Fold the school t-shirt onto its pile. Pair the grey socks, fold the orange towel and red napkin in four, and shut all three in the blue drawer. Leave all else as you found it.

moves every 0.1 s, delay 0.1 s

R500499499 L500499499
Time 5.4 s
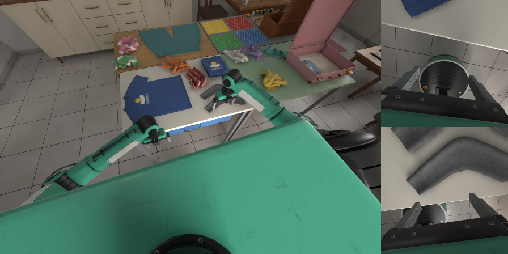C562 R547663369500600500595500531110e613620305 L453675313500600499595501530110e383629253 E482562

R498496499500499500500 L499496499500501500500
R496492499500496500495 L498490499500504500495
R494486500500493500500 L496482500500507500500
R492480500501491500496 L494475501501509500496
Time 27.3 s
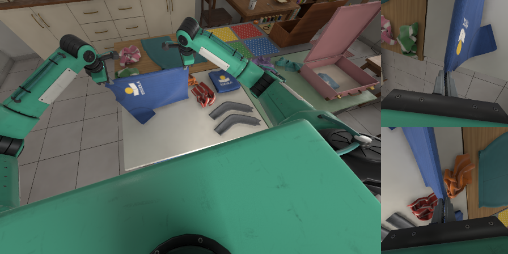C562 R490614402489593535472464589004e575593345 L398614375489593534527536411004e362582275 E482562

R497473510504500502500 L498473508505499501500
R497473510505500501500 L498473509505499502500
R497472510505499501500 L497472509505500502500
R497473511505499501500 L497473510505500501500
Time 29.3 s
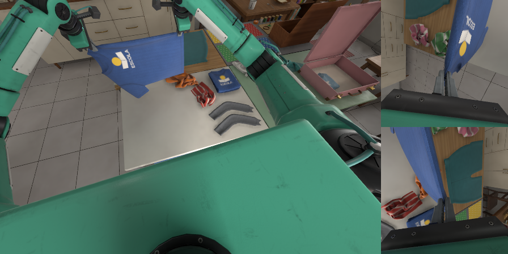C562 R484584418484585551474447580004e567578351 L393584389484585550526553419004e365569282 E482562

hold
hold
hold
hold
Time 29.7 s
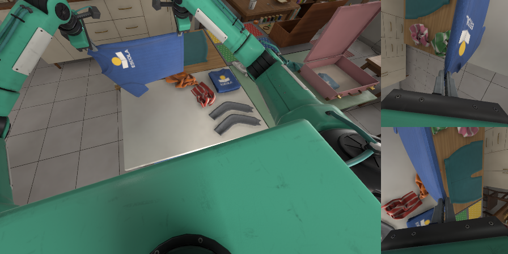C562 R484584418484585551474447580004e567578351 L393584389484585550526553419004e365569282 E482562

hold
hold
hold
hold
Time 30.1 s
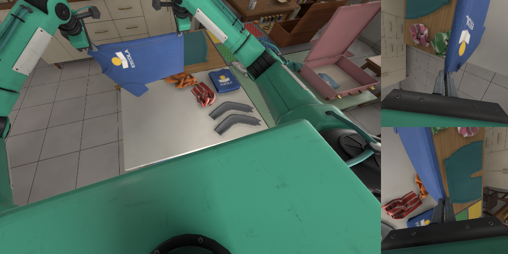C562 R484584418484585551474447580004e567578351 L393584389484585550526553419004e365569282 E482562

hold
hold
hold
R501500498
R502503497 L502502497
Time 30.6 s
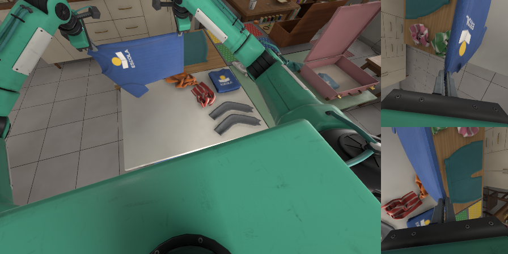C562 R484584418484585551474447580004e567579351 L393584389484585550526553419004e365569282 E482562

R503506495 L503506494
R505510491499499500500 L504510491501500500500
R506513487 L505513488
R507515482 L506514482
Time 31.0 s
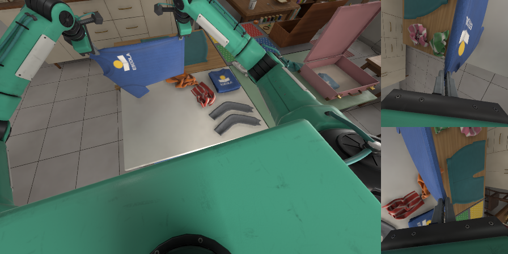C562 R486589415483585550473447581004e571582350 L395589386484585551526553420004e363572279 E482562

R508516477e515511494 L507515477
R508515475 L508515475
R508515475 L508516474
R508517476 L508517476
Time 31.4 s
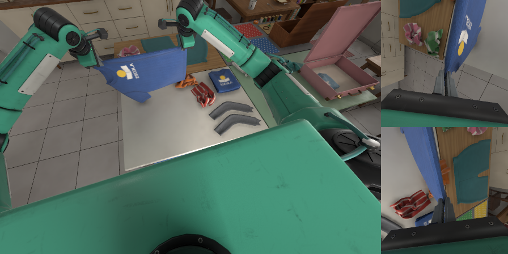C562 R489596405483585550473447581004e578587347 L398596376483584551526554420004e359577273 E482562

R508518478 L508518477
R508519478 L507519478
R507519478 L507520478
R507520478 L507520478
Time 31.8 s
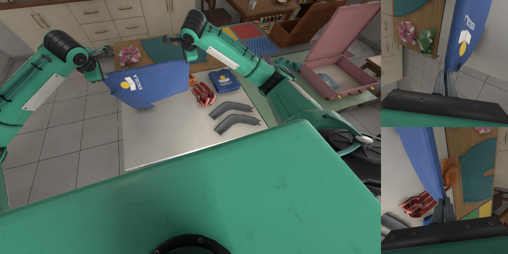C562 R492604397483585550473447581004e583592344 L401604367484585551526553420004e357581268 E482562

R507520479 L507520479
R507520479 L507520479
R507520479 L507520479
R507520479 L507520479
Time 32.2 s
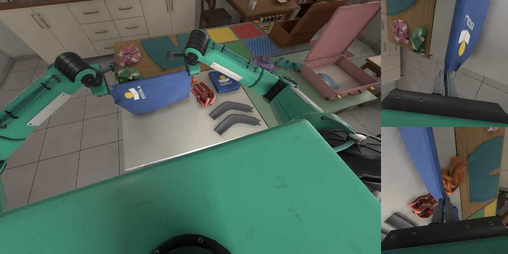C562 R495614386483585550473447581004e590599338 L404614357483585551526553420004e355587260 E482562

R507521479 L506521479
R507521479 L507521479e497506488
R507521479 L507521479
R507521480 L506521480
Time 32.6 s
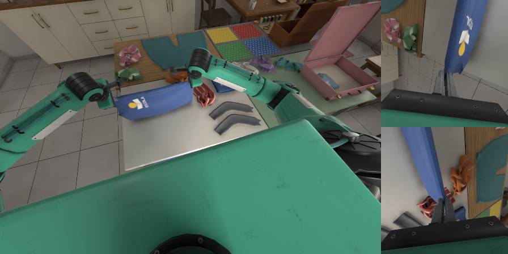C562 R498624378483585550473447581004e595603333 L407624348483585551526553420004e353590254 E482562

R507521480 L507521480
R506521479 L507521480
R507521479 L506521479
R507521480 L507521479
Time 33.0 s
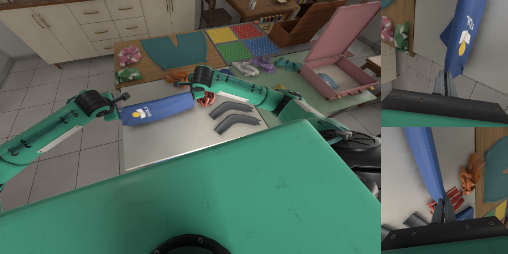C562 R501634369483585550473447581004e600608328 L410634340483585551526553420004e352594248 E482562

R507521480 L507521479
R507521479 L507521480
R507521479 L506520480
R507521479 L507520479
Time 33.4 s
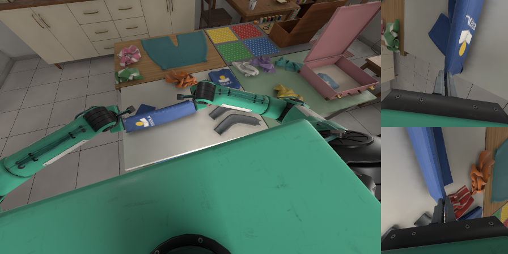C562 R504642361483585550473447581004e603611323 L412642332483585551526553420004e352597243 E482562

R506520479 L507520479
R507520479 L507521479
R507521479 L507521479
R507521479 L506520479
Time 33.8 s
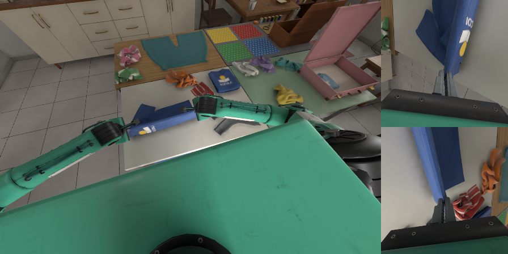C562 R507653351483585550473447581004e608615316 L416653322483585551526553420004e353602236 E482562

R507520479 L507520479
R507520479 L507520479
R507521479 L507520479
R507521478 L507521478
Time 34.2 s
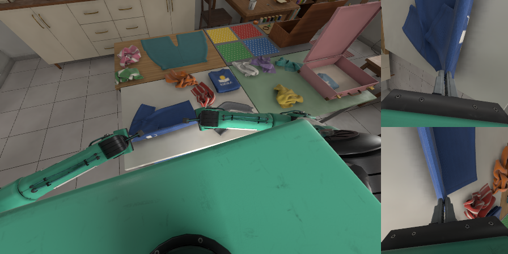C562 R509661343483585550473448581004e611617311 L418661314483585551526553419004e353605232 E482562

R507519479 L507520479
R506517482 L506517482
R505514485 L505514485e501502495
R504510488 L503510489e500501497
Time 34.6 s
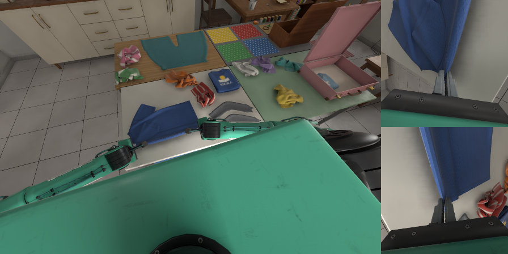C562 R512670335483585550474448581004e614620305 L421671306483585551526553420004e355608227 E482562

R503507492 L502507492
R501504495 L502503495
hold
hold
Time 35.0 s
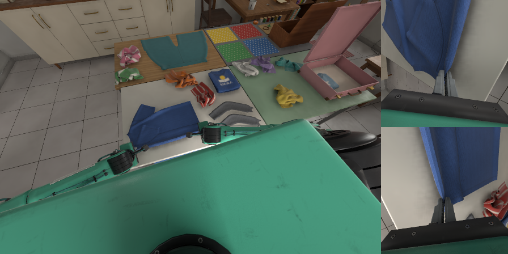C562 R513672332483585550473448581004e615620303 L422672304483585551526553420004e355609226 E482562

L500500499
hold
hold
R501499499
L500500499
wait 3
R500499499500500500516 L500499499500500500516
hold
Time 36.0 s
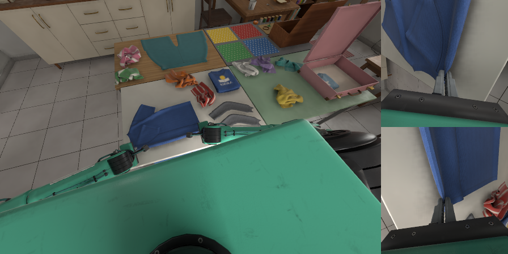C562 R513672332483585550473448581004e615620303 L422673303483585551526553419004e355609225 E482562

hold
hold
hold
hold
R501495497501500500504 L502495497500500499504
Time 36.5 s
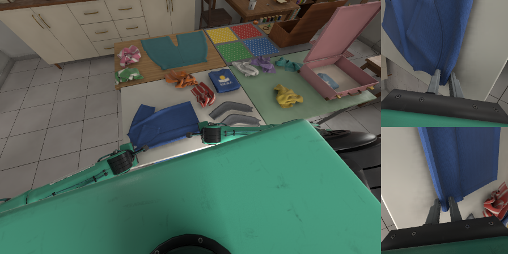C562 R513672332483585550473448581020e615620303 L422673303483585551526553419020e355609225 E482562

R502491494500500500512 L502491494499500499512
R503486491 L502486491
R503481492498501499505 L503480491498500499505
R502475496495501498500 L502475497495500498500
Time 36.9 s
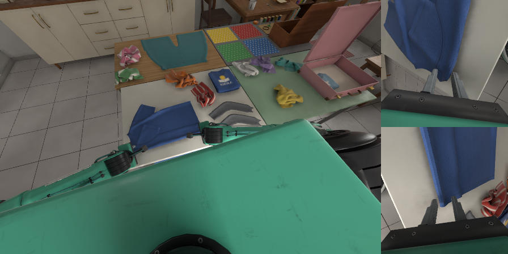C562 R514668330484585549473448581037e616620303 L422668301484586549527552419037e354607225 E482562

R499473502492500497500e493492519 L500473505492500498500
R496476511490500497500 L500475513489500497500
R494479517488500496503 L499478520487500496503
R494482519487500496500 L499481524487500496500
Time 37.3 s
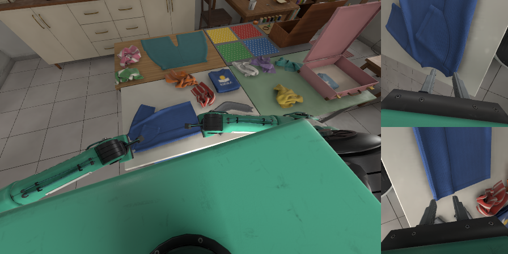C562 R512656334489593536471463588040e611616312 L422656306489593535529536411040e352602234 E482562

R493484520488500496500 L499484526488500496500
R492486521489500497500 L499486527489500497500
R492488522490500497500 L498488527490500497500
R492490522491500497500 L498490528492500497500
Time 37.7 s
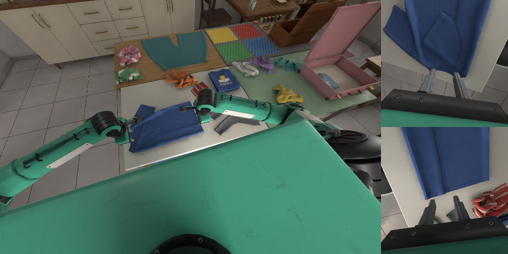C562 R509650343494598519470480593040e603614321 L422650318494598518530519407040e355601247 E482562

R492491522492500497500 L498491529493500497500
R491492522493500498500 L497492530493500498500
R490492523494500498500 L497493530493500498500
R490494523495500498500 L497494530494500498500
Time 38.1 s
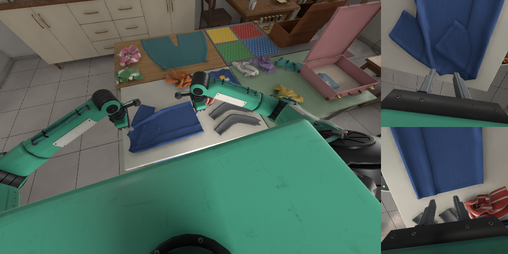C562 R505647352497600508469491595040e597612326 L421647329498600508531508405040e358600255 E482562

R490495522495501499500 L497495530496500499500
R491496519496501499500 L497496526497500499500
R493497515498500499500 L498497522498500499500
R495498511 L498498516499500500500
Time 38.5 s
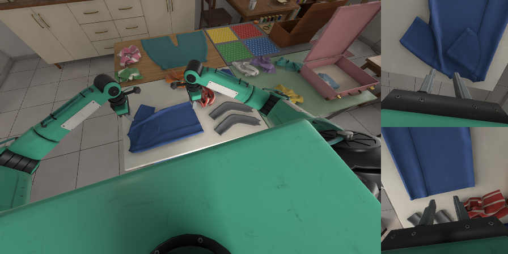C562 R501645362500600501469499595040e587610332 L419646343501600500531500405040e365598267 E482562

R496499508500500500500 L499499511
L499499505
R500499500500500500500 L500499501500500500500
hold
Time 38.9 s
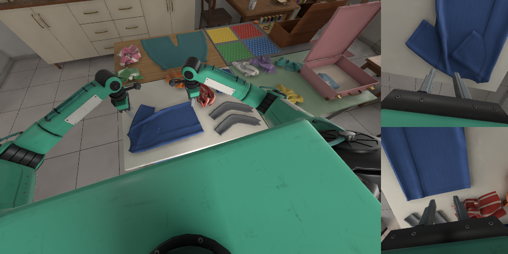C562 R499645364500600500469500595040e585609333 L418646346500600500531500405040e366598269 E482562

hold
R500500502 L501500503
R499502505 L501502508
R498504508 L501504514
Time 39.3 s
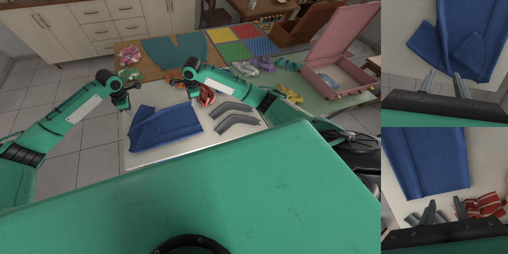C562 R499646366500600500469500595040e585609333 L419646348501600500531500405040e367598271 E482562

R498506510 L501506519
R497509512 L502509523
R497513514 L503512525
R497516515 L503515526
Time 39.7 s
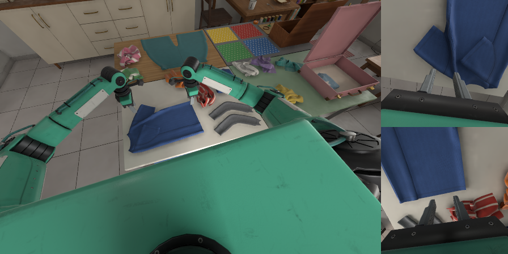C562 R498650371500600500469500595040e582610334 L419651358501600499531499405040e373599277 E482562

R496518515 L502517526
R496520513500500500500 L501519523501500501500
R497522512 L501522521
R497524511 L501525517e518503513
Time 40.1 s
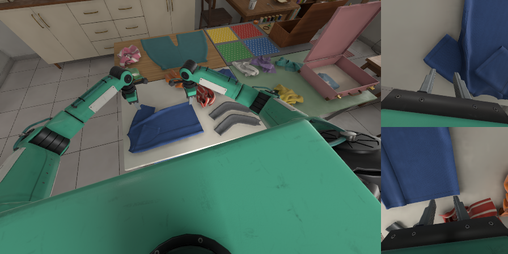C562 R496658377500600500469500595040e579611334 L420658368500600499531499405040e379600283 E482562

R497525509 L501526514
R498524507 L500523510
R499520505 L500520506
R499514502 L500515503
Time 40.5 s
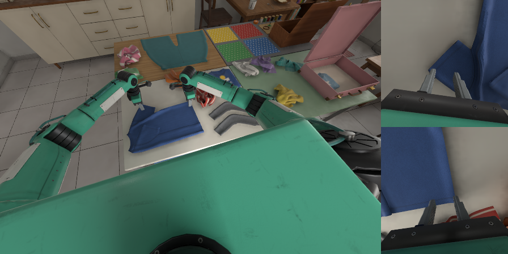C562 R495670381500600500469500595040e575614333 L420670374500600500531500405040e388602287 E482562

R499510501 L501510501
R500505500 L500505500
hold
hold
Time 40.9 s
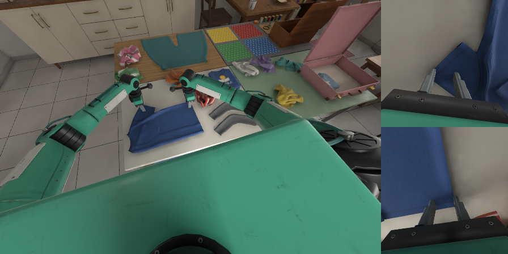C562 R495673382500600500469500595040e574614332 L420674375500600500531500405040e389603288 E482562

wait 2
L500499499
R500500499 L500500499
R500502499 L500501499
R500503499 L500502499
R500502499 L500503499
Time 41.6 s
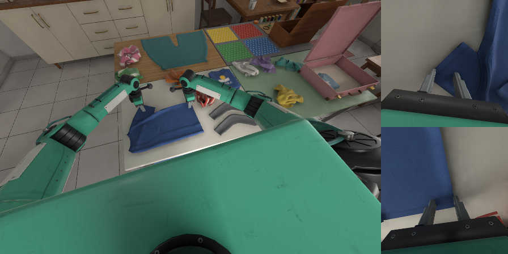C562 R495674382500600500469500595040e574615332 L420674375500600500531500405040e389603288 E482562

R500502499500500500497 L500503499
R500502499 L500503499
R500502499
R500503499500500500495 L500503499500500500493
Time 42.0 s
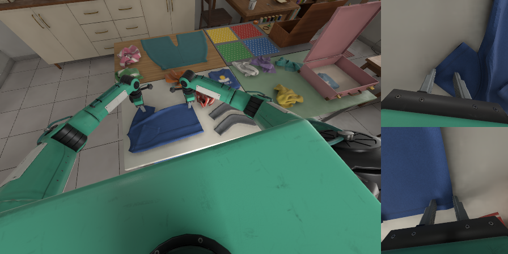C562 R495675383500600500469500595037e573615333 L420675376500600500531500405040e390604289 E482562

hold
R500502500
hold
R500502499500500500494 L500502499500500500494
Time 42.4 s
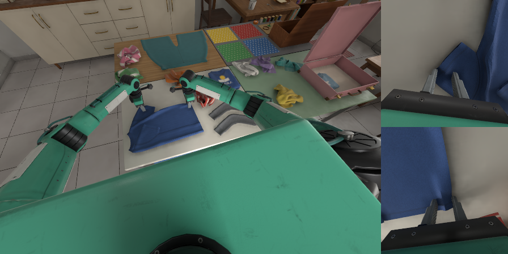C562 R495675383500600500469500595032e573615333 L420675376500600500531500405033e390604289 E482562

hold
R500502499501500500495 L500502498500500500495
hold
R501502499500500500495 L500502498500500500494
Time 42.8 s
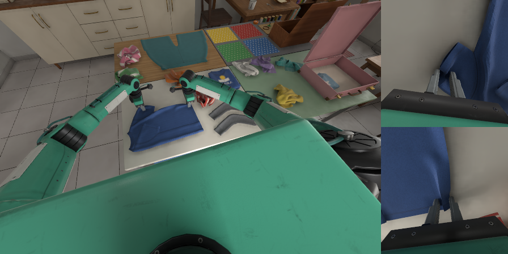C562 R495675382500600500469500595022e574615333 L420675376500600501531501405023e390604288 E482562

hold
R500502500500500500494 L500503499500500500494
hold
R501502499500500500494 L500502499500500500494
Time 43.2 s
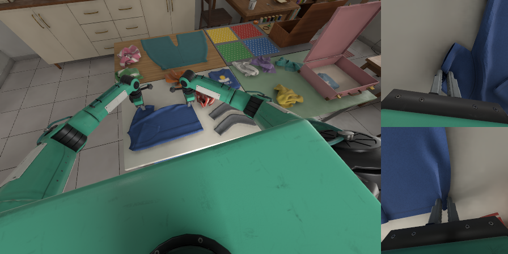C562 R495675383500600500469500595012e573615333 L420675376500600501531501405012e389604288 E482562

R501502499500500500494 L500502499499500500494
hold
L501503498500500500500
hold
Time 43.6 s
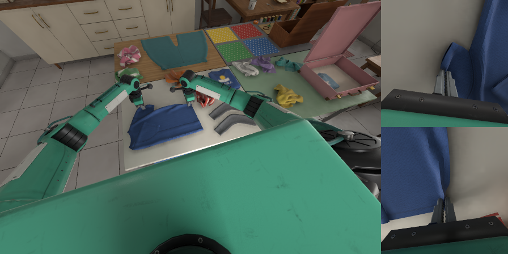C562 R495675382500600500469500595005e574615333 L420675376500600500531500405003e390604289 E482562

L500502498
hold
R501503499
hold
R501502499 L500503499
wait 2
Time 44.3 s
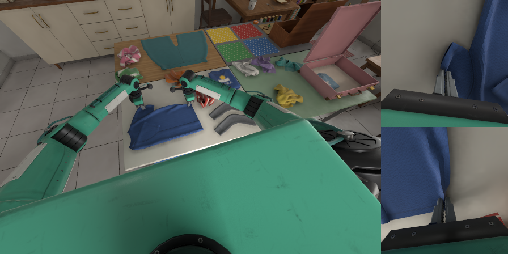C562 R495675383500600500469500595005e574615333 L420675376500600500531500405003e390604289 E482562

hold
R500503499
hold
L500502498
R501502499
L501503499
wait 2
L500502498
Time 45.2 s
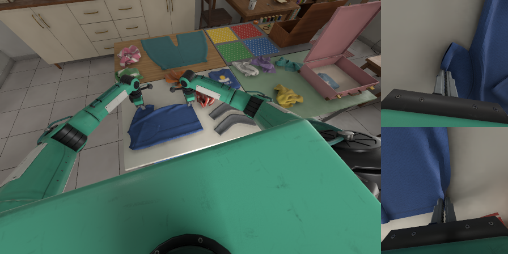C562 R495675382500600500469500595005e574615333 L420675375500600500531500405003e390604289 E482562

R500503499
hold
R501502499 L500503499
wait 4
R501503499
L500502498
hold
hold
R501502499 L501503499
hold
hold
hold
L500502498
R500503499
hold
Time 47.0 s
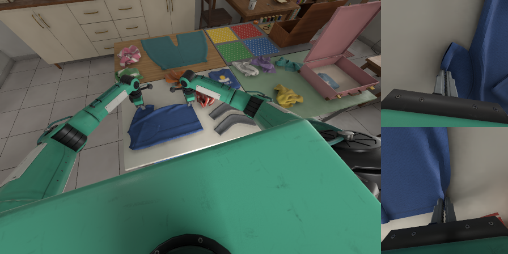C562 R495675382500600500469500595005e574615333 L420675376500600500531500405003e390604288 E482562

R501502499
L501503499
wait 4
R500503499 L500502498
hold
hold
R501502499 L501503499
hold
hold
hold
L500502498
hold
R501503499
hold
hold
R501502499501500500500 L501500498501500500500
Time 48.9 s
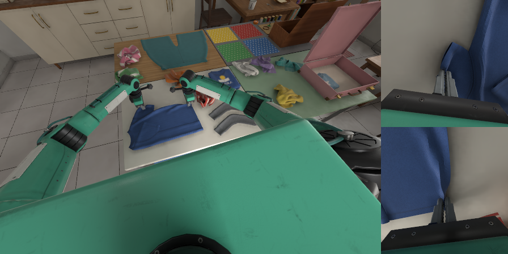C562 R495675382500600500469500595005e574615333 L420675375500600500531500405003e390604288 E482562

R501500498502500500500 L501496496
R501498497503500501500 L501491494502500501500
R501496497504500501500 L502487493504500502500
R502494496505500501500 L504484490505500502500
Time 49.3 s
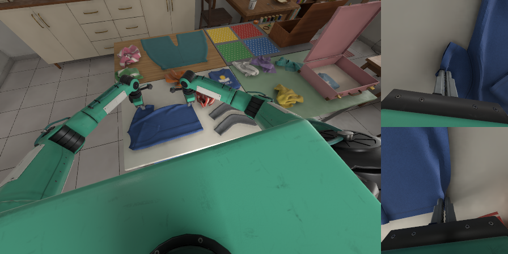C562 R495674382499600502469498595005e575615331 L420673374499600502531502405003e387604286 E482562

R501492495506500502500 L504482488506500501500
R502492494506500502500 L504482487506500501500
R502493494505500502500 L504484486505500502500
R502494493505500502500 L505486484505500502500
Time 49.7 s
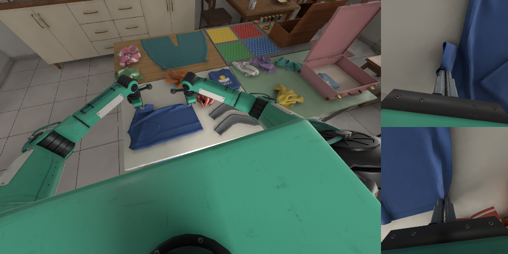C562 R496671380496599512469488594005e581616330 L422665369496599512531513406003e379603280 E482562

R502494494505500502500 L505487483505500501500
R502495493505500502500 L505488482505500501500
R502495492505500501500 L506490481505500502500
R503496492505500501500 L507492481504501502500
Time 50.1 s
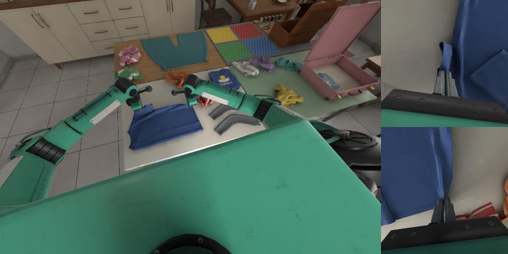C562 R496669377493598519470480593005e586616328 L424660362494598520531521407003e374604274 E482562

R503496492505500502500 L506493481504500501500
R502497492505500502500 L506494480505500501495
R503498492505500501500 L506495479505500501500
R503498492505500501500 L506497480505500502500
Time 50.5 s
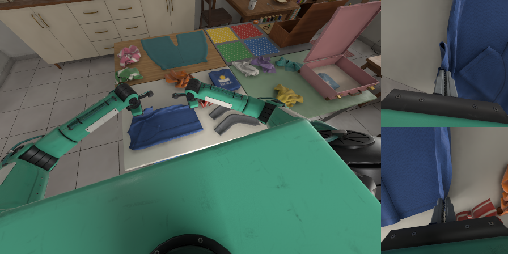C562 R497668374491596526470473592005e589617326 L427657354492596526530527409002e370605269 E482562

R502499492505500502500 L507500480505500502500
R503500492505500502500 L507502479505500502500e494502489
R503500493506500501500 L506503480505500501500
R502500492506500501500 L506504480505500501500
